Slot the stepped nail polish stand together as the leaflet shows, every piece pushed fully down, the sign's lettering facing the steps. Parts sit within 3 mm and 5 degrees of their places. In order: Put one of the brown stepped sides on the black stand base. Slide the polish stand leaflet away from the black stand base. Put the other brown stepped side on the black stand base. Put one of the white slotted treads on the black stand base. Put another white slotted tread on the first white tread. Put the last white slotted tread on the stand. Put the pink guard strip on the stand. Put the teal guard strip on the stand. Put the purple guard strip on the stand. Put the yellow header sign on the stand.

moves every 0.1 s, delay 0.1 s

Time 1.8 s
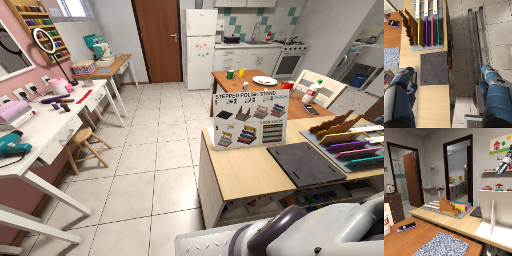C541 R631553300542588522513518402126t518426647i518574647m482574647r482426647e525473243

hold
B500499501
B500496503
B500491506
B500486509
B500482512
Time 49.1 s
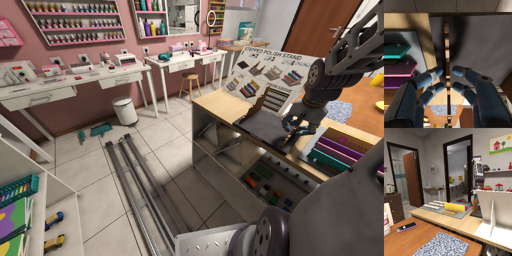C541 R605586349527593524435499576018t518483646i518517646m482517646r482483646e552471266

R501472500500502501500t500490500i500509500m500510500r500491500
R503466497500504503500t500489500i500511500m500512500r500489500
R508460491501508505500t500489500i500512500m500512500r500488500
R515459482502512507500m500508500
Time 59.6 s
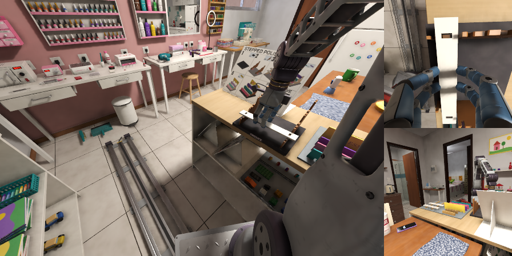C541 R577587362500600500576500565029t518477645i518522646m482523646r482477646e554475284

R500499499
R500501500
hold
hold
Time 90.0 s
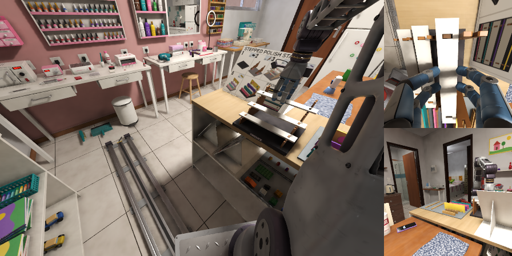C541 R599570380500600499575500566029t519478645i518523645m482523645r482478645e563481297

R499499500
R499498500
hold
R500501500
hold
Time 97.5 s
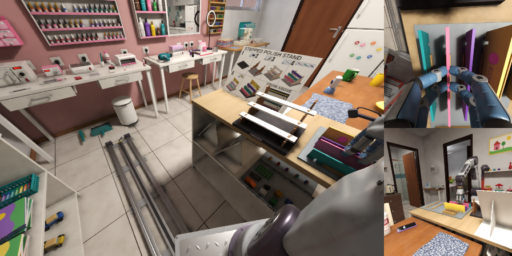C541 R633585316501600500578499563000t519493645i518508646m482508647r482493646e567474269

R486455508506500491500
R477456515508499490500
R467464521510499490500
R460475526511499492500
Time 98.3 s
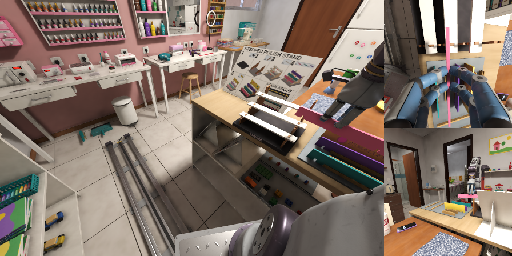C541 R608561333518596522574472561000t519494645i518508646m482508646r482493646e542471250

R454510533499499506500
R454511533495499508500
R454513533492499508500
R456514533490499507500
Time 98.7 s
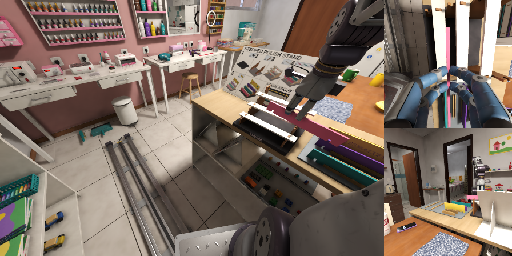C541 R588565346510598519576480562000t519494645i518508646m482508646r482493646e545470253

R460516531490499505500
R465517527491500504500
R475516518493500503500
R485516511496500502500
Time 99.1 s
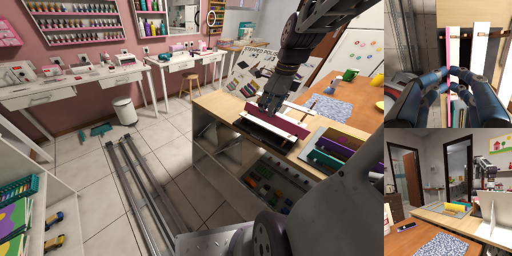C541 R572572358504600505576494565000t519494645i518508646m482508646r482493646e549471268

R494513505
R498511502
R500506500
hold
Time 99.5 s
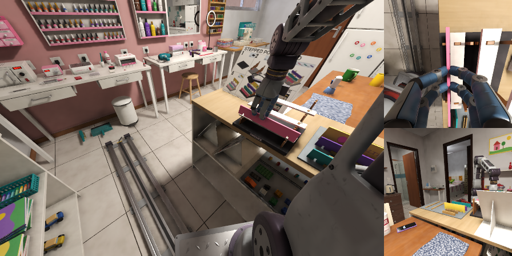C541 R570577360503600503576496565000t519494645i518508646m482508646r482493646e550472275

hold
hold
R500502500499500500500
R500505499
R500507499499499500500
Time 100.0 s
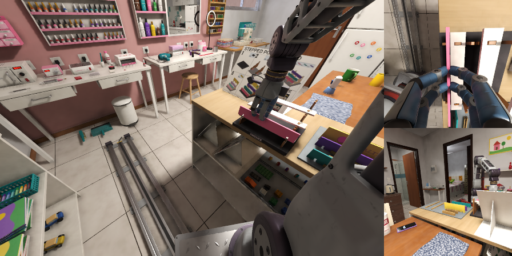C541 R570578360503600502576496565000t519494645i518508646m482508646r482493646e550473275

R500506500
R500506500
R500507500
R500508500
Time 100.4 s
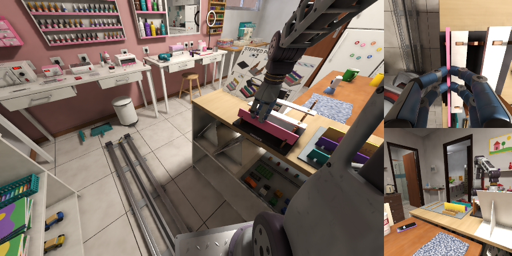C541 R570580359503600502575497566000t519494645i518508646m482508646r482493646e550473277

R500508500t500530480i500457466m500455465r500544465
R500507500
R500507500
R500507500
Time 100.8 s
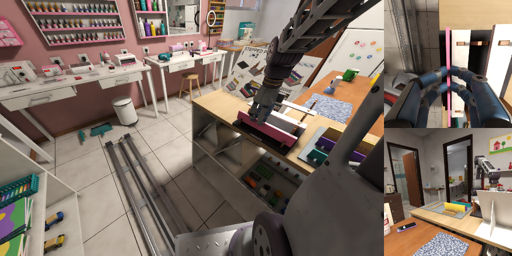C541 R570584359503600502576497565000t519494645i518508646m482508646r482493646e550473278

R500506500
hold
R500501500
hold
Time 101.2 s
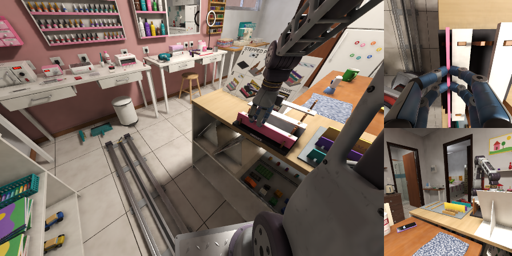C541 R570586360503600502576497565000t519493645i518508646m482508646r482493646e551474280

hold
R500499500t500516492i500475486m500474486r500526486
Rt500501500i500499500m500499500r500501500
R500499500t500499500i500501500m500501500r500499500
hold
Rt500500499i500500499m500500499r500500499
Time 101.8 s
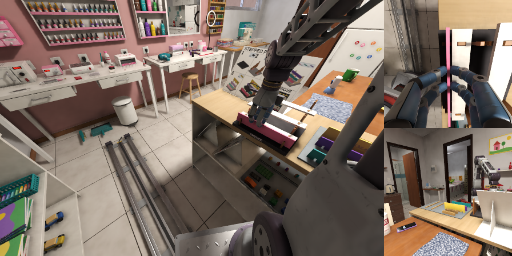C541 R570585360503600502576497565003t519491646i518511647m482511647r482491647e551474279

Rt500500499r500500499
Rt500496499i500504499m500504499r500496499
Rt500491500i500507500m500507500r500491500
R500496500t500495501i500503500m500504500r500495500
R500488500t500495501i500504501m500505500r500494500
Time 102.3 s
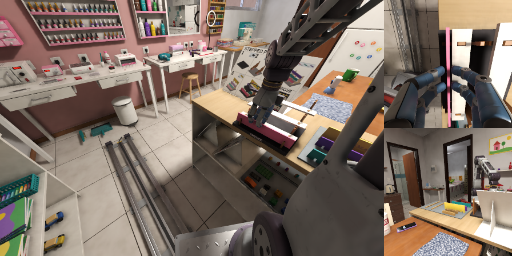C541 R570585359503600502576497565014t519485646i518515646m482515647r482486646e551474279

R505482494502500499500t500494501i500506501m500506500r500494500
R514480485505501499500t500491500i500509500m500509500r500491500
R525482475509501498500t500492500i500509500m500508500r500492500
R532487468512500497500r500494500
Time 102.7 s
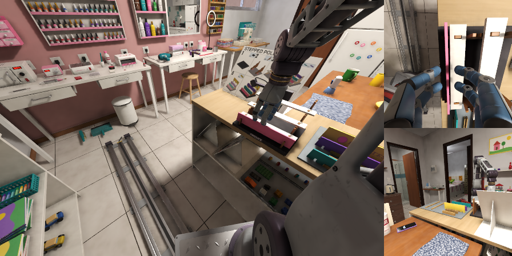C541 R573578356504600507576493565028t519477647i518522647m482522647r482478646e550472273

R536491463512500495500i500503500
R537494462511501493500
R538496463507501493500
R538497463502501494500
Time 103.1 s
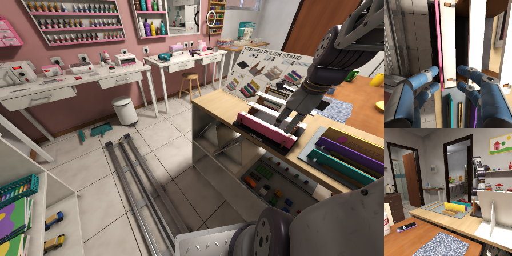C541 R589574341511597523575477562036t519474646i518526647m482526647r482474646e545470253

R538498464497501496500
R538499464494502498500
R539500464491502502500
R540501464488501505500
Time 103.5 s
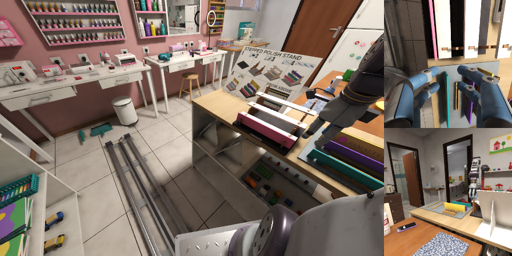C541 R605574326515597520575476561036t519474646i518526647m482526647r482474646e541471248

R539503466487501508500
R535505469489501509500
R528508475491501508500
R520511483494500505500
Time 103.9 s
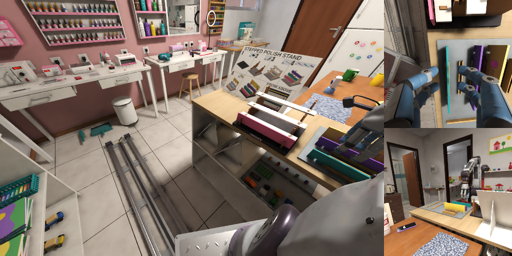C541 R619575312504600505578494563036t519474646i518526647m482526647r482474646e548470256

R512512491496500503500
R505511496
R502508499
hold
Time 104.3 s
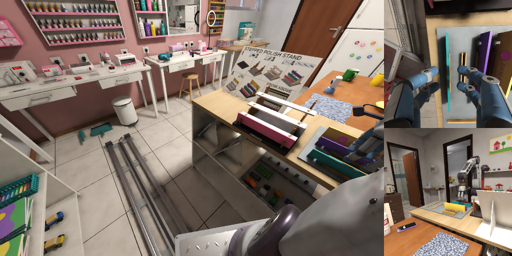C541 R624580308500600500578500563036t519474646i518526647m482526647r482474646e555471261

R500501500
hold
hold
R500506500t500503500i500497500m500497500r500503500
R500512500t500505500i500495500m500495500r500505500
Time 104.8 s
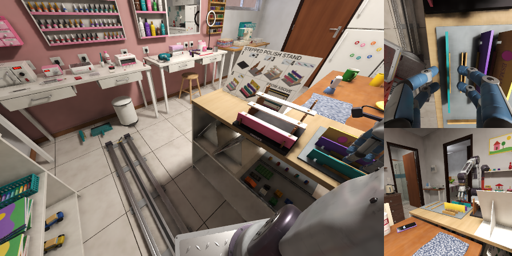C541 R624580308500600500578500563036t519474646i518526647m482526647r482474646e556471261

R499517500
R499518500t500505500i500495500m500495500r500505500
R500516500t500505500i500495500m500495500r500505500
R500512500t500505500i500495500m500495500r500505500
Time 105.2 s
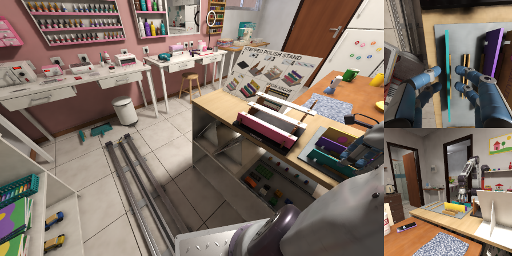C541 R624587308500600500578500563024t519480646i518521647m482520647r482479646e559472263

R500506500t500505500i500495500m500495500r500505500
Rt500505500i500495500m500495500r500505500
Rt500505500i500495500m500495500r500505500
Rt500505500i500495500m500495500r500505500
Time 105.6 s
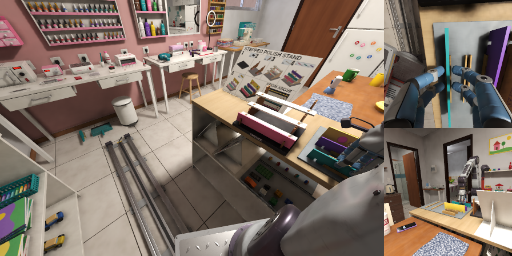C541 R624590308500600500578500563012t519487646i518515647m482514647r482485647e560472264

Rt500505500i500495500m500495500r500505500
Rt500505500i500495500m500495500r500505500
Rt499500500i500495500m500495500r500505500
Rt500499500i500499500m500500499r500505500
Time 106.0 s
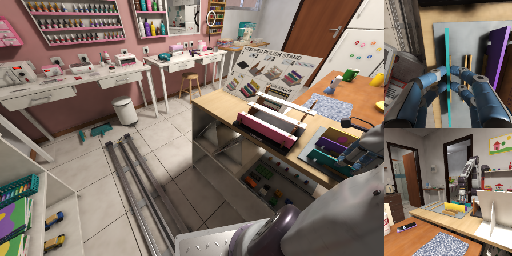C541 R624590308500600500578500563003t518491647i518510647m482510647r482491647e560472264

R500499500t500509496i500489495m500488495r500510495
R500493500t500522488i500472483m500472483r500528483
R500484500500500499500t500531480i500458469m500458469r500541469
R499473502501500497500t500532478i500456465m500456465r500542466
R496464506503500495500t500531479
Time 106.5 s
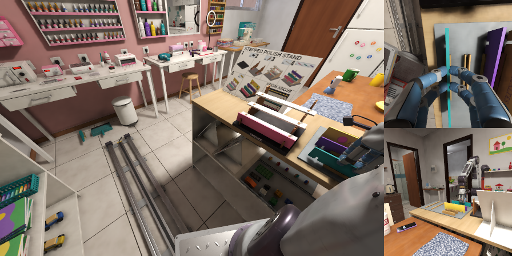C541 R624587308501600500578499563000t518493646i518509646m482508646r482493646e558472263

R489460514506499493500i500457466m500457466r500541467
R482461523509499491500
R476468532510499491500
R473476537511500492500
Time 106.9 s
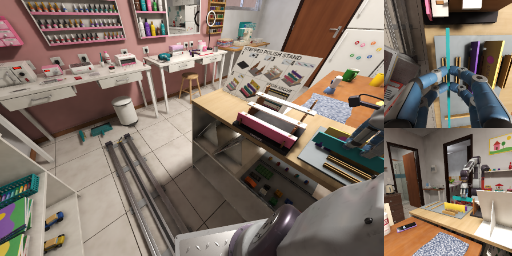C541 R620571314510599508577487563000t518493646i518508646m482508646r482493646e546470255

R471484541510499496500
R470489542508499499500
R470493544505499501500
R469495544503499503500
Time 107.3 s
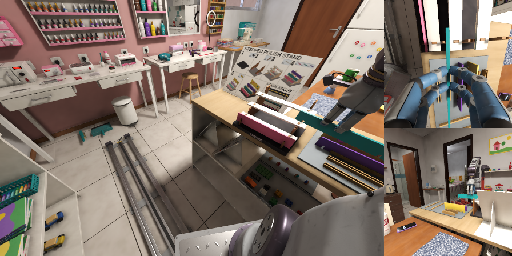C541 R608563331517596521575473561000t518493645i518508646m482508646r482493646e541471248

R469498545499499505500
R470500545495499507500
R471501546491499508500
R471502546489499508500
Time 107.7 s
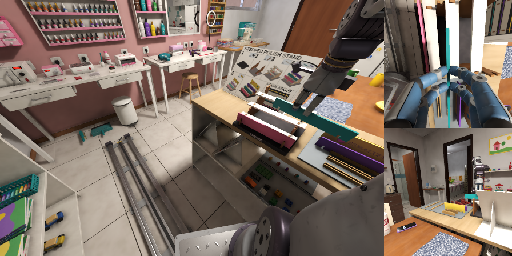C541 R595562349512597520575478562000t518493645i518508646m482508646r482493646e546470257

R473505542489500507500
R477508535490500505500
R484511524493500503500
R490512515496500502500
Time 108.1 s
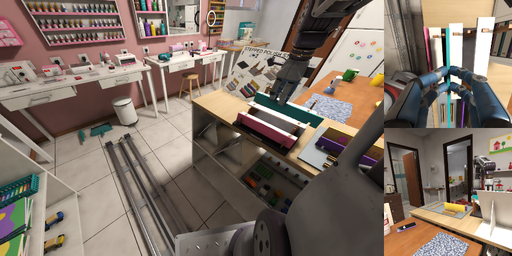C541 R583563365503600504577495564000t518493645i518508646m482508646r482493646e553473277

R496511507
R499510503
Rr500541469
R500502500
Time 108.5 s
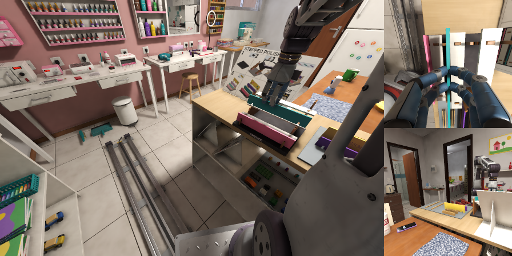C541 R581568369501600501577499564000t518493645i518508646m482508646r482493646e554475283

hold
hold
R500502499500499501500
R500505499501498501500
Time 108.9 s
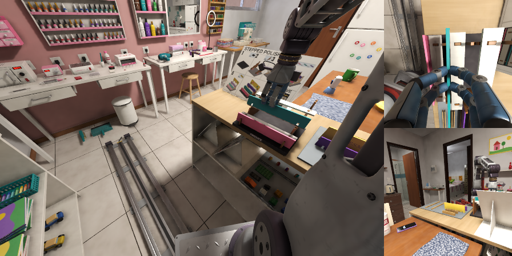C541 R581569369501600501577499564000t518493645i518508646m482508646r482493646e554475283

R500507499
R500506499
R500506500
R500507500
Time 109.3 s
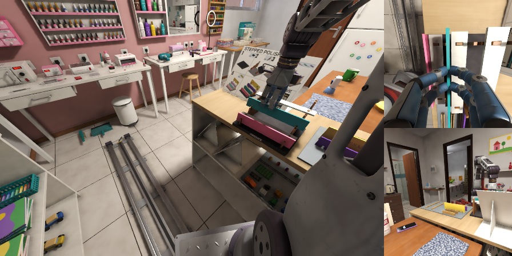C541 R581571369500600502575499566000t518493645i518508646m482508646r482493646e554475283

R499508500
R500508500
R500508500
R500507500
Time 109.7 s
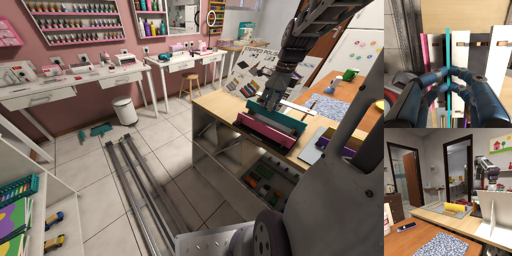C541 R581575369500600502575499566000t518493645i518508646m482508646r482493646e555475284

R500506500
R500505500
R500503500
hold
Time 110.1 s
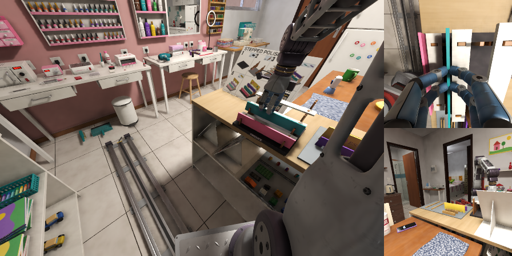C541 R581577369500600502575499566000t518493646i518508646m482508646r482493646e555476286

hold
Rt500517491i500475486m500475486r500523487
R500499500t500499500i500499500m500499500r500501500
Ri500501500m500501500r500499500
hold
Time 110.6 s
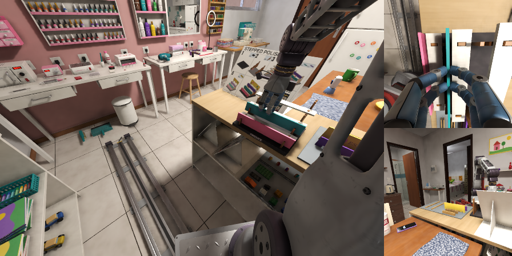C541 R581577369500600502575499566002t518492646i518510647m482509646r482491646e555476286

Rt500500499i500500499
Ri500500499m500500499r500500499
Rt500496499i500504499m500504499r500496499
Rt500492500i500507500m500507500r500492500
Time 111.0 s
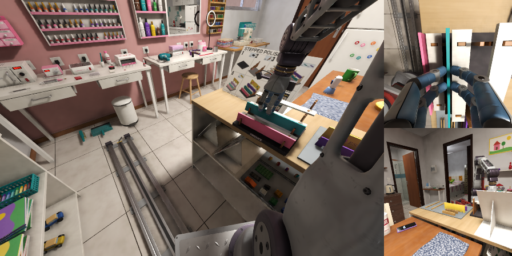C541 R581577369500600502575499566005t518491646i518511646m482511646r482490646e555476286

R500495500t500495500i500504500m500504500r500495500
R500487500t500495501i500505501m500505501r500494501
R506479495502500499500t500494501i500506501m500506501r500493501
R517476487506500497500t500490501i500509501m500510501r500490501
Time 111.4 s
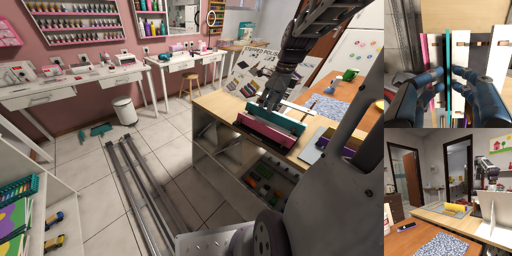C541 R581573369500600502575499566017t518484646i518517646m482517646r482484646e555475285

R528478477510501495500i500508500m500508500
R537485470513501494500
R543493466513501492500t500498500
R544498465511501491500
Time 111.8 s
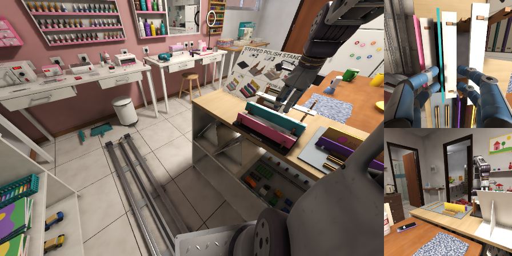C541 R594566360507598517576484563035t518475647i518525647m482525647r482475647e552472270

R544501465507501491500
R545503466502501494500
R545505467497501497500
R546505467494501499500
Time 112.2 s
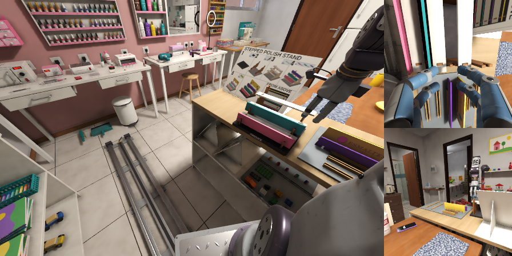C541 R612566345517595525574471561036t518474647i518526647m482526647r482474647e549471260

R546507467491501502500
R546510468488502506500
R543513471487501509500
R539517474488501510500
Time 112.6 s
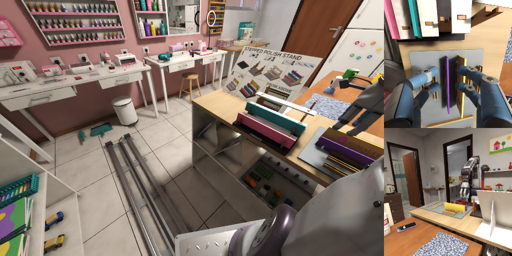C541 R631569332512599512576483562036t518474647i518526647m482526647r482474647e556471264

R531519479491501508500
R520520486494500506500
R510517493497500503500
R504514498498500502500
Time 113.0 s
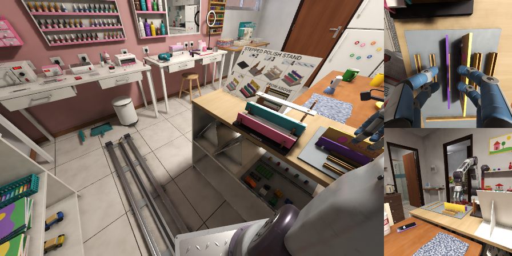C541 R642577324501600501577499563036t518474647i518526647m482526647r482474647e570475272

R501508500
R500504500
hold
hold
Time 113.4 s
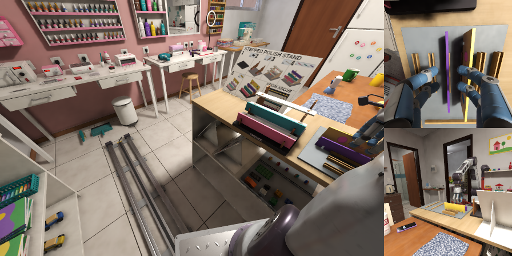C541 R643580323500600500578500563036t518474647i518526647m482526647r482474647e573476274

hold
R500506500t500504500i500496500m500497500r500504500
R499512500t500505500i500495500m500495500r500506500
R499518500500500499500t500505500i500495500
R499518500t500505500i500495500m500495500r500506500
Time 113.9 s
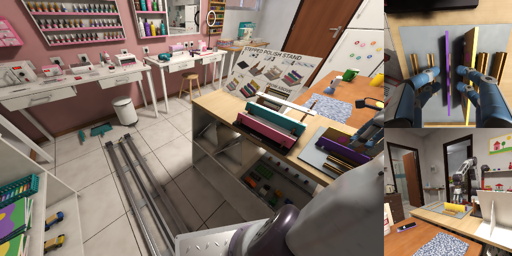C541 R642583323500600500578500563029t518478647i518523647m482523647r482478647e574476274

R499516499t500505500i500495500m500495500r500506500
R500512499t500505500i500495500m500495500r500506500
Rt500505500i500495500m500495500r500506500
Rt500505500i500495500m500495500r500506500
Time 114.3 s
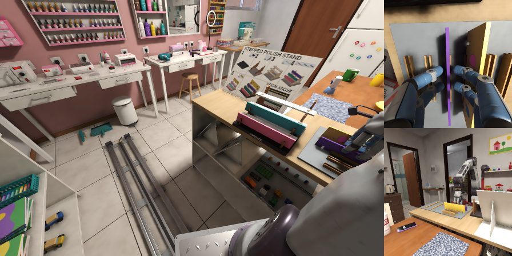C541 R642590323501600500578500563017t518484647i518517647m482517647r482485647e576477276

R500500500t500505500i500495500m500495500r500506500
Rt500505500i500495500m500495500r500506500
Rt500505500i500495500m500495500r500506500
Rt500505500i500495500m500495500r500505499
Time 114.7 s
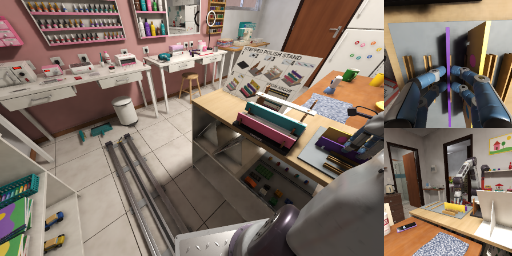C541 R642590323501600500578499563006t518490647i518512647m482512647r482491647e576477276

Rt500505500i500499500m500499500r500501499
Rt500506497i500489495m500489495r500512494
R500499500t500518489i500471483m500472483r500530482
R500492500t500528480i500458468m500458469r500542468
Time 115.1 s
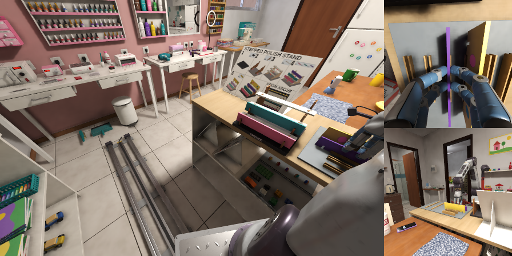C541 R642590323501600500578499563001t518493647i518510647m482510647r482493647e576477276

R500483500t500530478i500456465m500456466r500544464
R499472501502500498500t500529479i500457466r500543465
R498464502504500495500t500529480i500457467r500543466
R495454505506500492500
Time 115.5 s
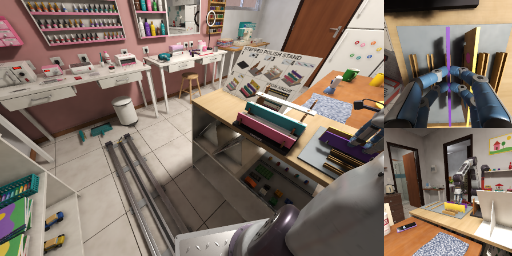C541 R642581323503600502578497563000t518494645i518509646m482509646r482494646e573476274

R491451508507500491500
R485451514508500490500
R480456520509499490500
R474463527509499492500
